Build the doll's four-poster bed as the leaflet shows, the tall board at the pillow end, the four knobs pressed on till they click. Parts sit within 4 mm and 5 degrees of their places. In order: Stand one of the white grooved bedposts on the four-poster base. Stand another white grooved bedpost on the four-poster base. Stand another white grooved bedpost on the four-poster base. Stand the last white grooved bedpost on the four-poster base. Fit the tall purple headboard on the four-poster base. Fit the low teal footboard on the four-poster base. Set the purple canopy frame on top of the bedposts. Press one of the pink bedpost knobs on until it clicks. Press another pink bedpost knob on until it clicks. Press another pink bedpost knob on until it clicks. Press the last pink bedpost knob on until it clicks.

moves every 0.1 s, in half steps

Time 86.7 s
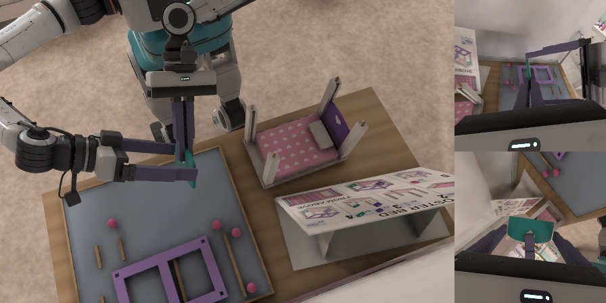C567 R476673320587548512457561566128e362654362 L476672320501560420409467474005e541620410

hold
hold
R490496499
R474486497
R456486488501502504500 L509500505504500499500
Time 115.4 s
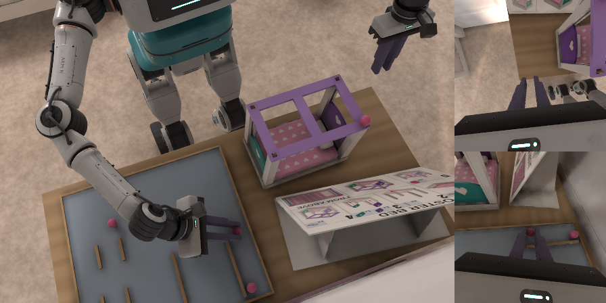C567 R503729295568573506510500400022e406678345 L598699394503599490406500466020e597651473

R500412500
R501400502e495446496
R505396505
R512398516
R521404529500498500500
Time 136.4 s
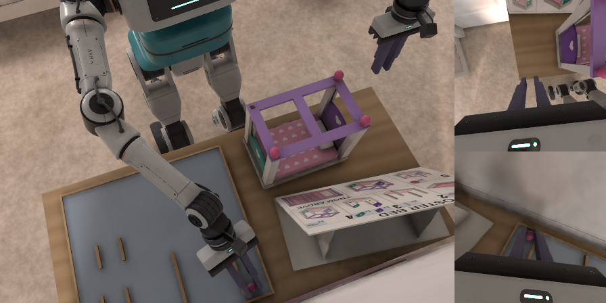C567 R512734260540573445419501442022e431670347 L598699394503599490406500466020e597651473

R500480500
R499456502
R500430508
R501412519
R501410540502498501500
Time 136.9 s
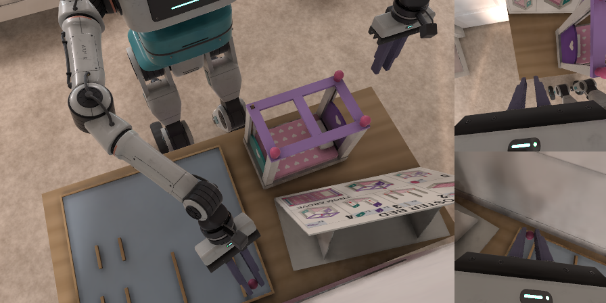C567 R512719262540573444418501442022e427662346 L598699394503599490406500466020e597651473

R502418565502496501500e455432498
R502430582500496500500
R502440590502496501500
R501444594502494501500
R503446594501494502500
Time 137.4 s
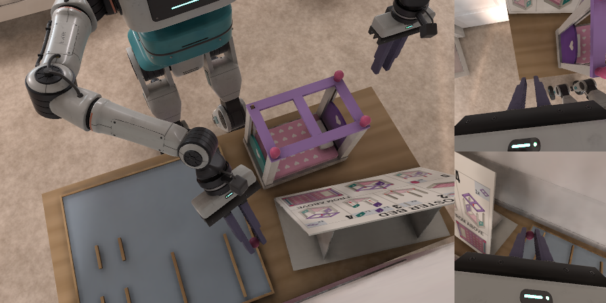C567 R513700284542573446421501439022e414646346 L598699394503599490406500466020e597651473

R502448596501496502500
R503450599502496501500
R503452599502494501500
R503456601502494501500e489460516
R504462603502494501500e495458517
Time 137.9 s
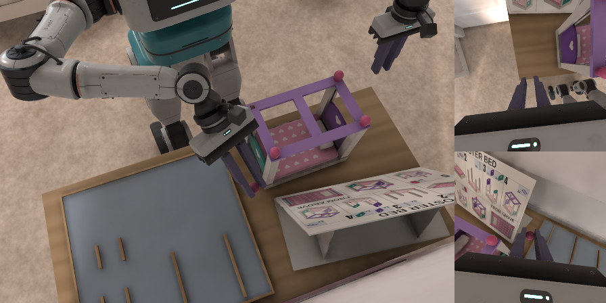C567 R513686311544573448424500435022e408635350 L598699394503599490406500466020e597651473

R504466605502494501500
R503470607502494501500
R503474607501494502500
R505476607501496502500
R505478607502496501500e520460524
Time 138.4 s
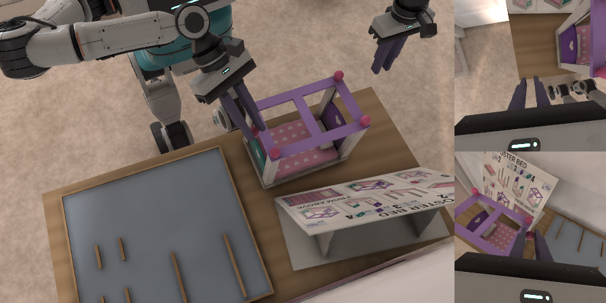C567 R513678337547573450427500432022e409626354 L598699394503599490406500466020e597651473

R502484602500494500500
R502490588500494500500
R502510552
R500526521
R501520504
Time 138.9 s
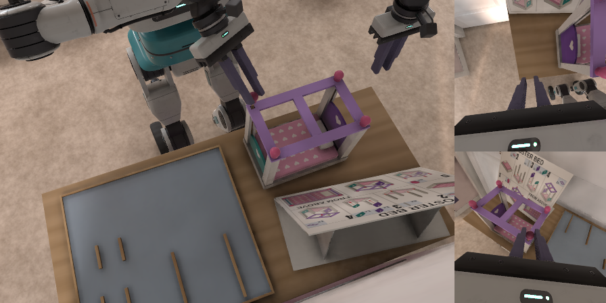C567 R514677359548573452429500429022e414620358 L598699394503599490406500466020e597651473

hold
hold
R501502498
R501506498
R501510498
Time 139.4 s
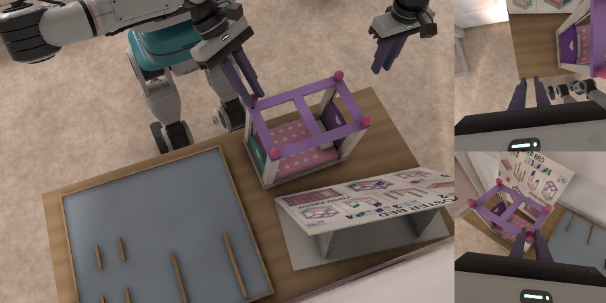C567 R514679359548573452429500429022e414621358 L598699394503599490406500466020e597651473

R500512500
R500512500
R502510501
R502510501
R500512500
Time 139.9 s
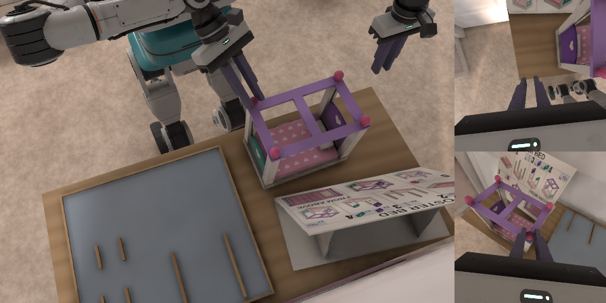C567 R514682358548573452429500429022e415622357 L598699394503599490406500466020e597651473

R500512500
R500510500
R500512500
R500512500
R498516499501500502500
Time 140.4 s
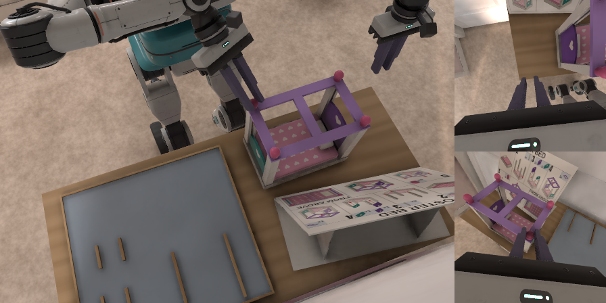C567 R514684359549572451429500429022e416623356 L598699394504599490406500466020e597651473

R498520499
R498524499
R498528499
R498528499
hold
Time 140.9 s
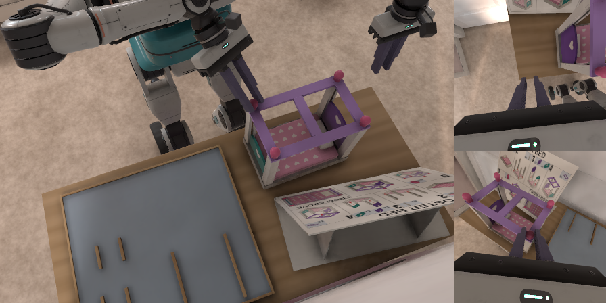C567 R514685358549572451429500429022e416623356 L598699394504599490406500466020e597651473

hold
hold
R500510500501500502500e503496503
R500502500500500500515e501492504
R500500500
hold
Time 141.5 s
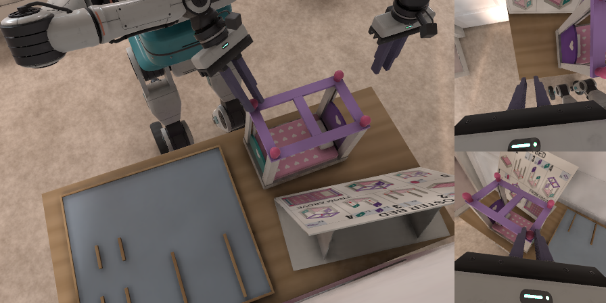C567 R514685359549572451429500429022e416622357 L598699394503599490406500466020e597651473

hold
hold
hold
R498498501
R492486508
R479474515
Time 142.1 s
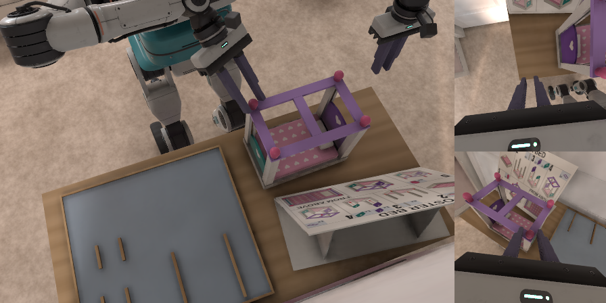C567 R513684359549572451429500429037e415622357 L598699394503599490406500466020e597651473

R459464511
R439460502
R422464482
R414472467
R415478463e392526513
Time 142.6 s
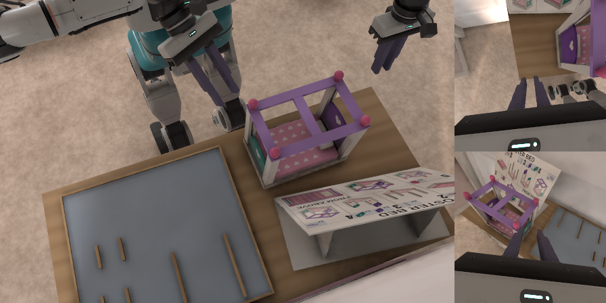C567 R496674357550572451429500429037e394623358 L598699394503599490406500466020e597651473

R422480466e403526518
R442484475
R463490483
R484496491
hold
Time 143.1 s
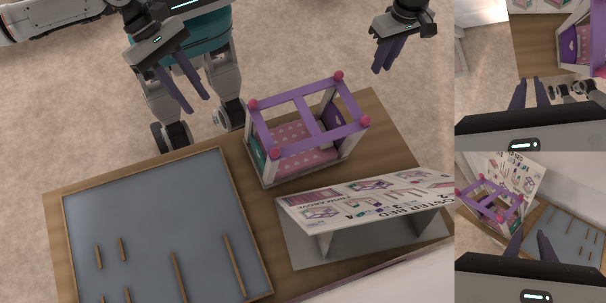C567 R482671351550572451430501429037e377628361 L598699394503599490406500466020e597651473

R500500500
hold
hold
hold
hold
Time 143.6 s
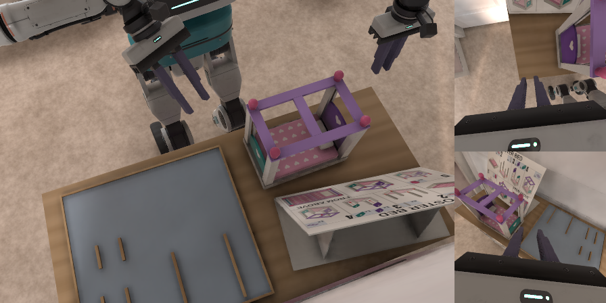C567 R482671351549572451429500429037e377628361 L598699394503599490406500466020e597651473

hold
hold
hold
hold
hold
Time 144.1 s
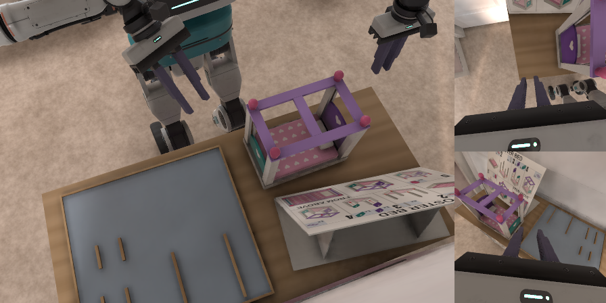C567 R482671351549572451429500429037e377628361 L598699394503599490406500466020e597651473

done
